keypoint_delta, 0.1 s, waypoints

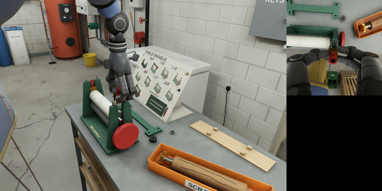R -82 350 671, 0 100 0, 57 0 -82, 21, tips 0 -25 158, 15 18 160, -15 18 160. Camera 581, 1 45 89, 100 -2 0

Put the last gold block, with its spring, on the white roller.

R500506499509501489492501513t500507496i500494497m500493497
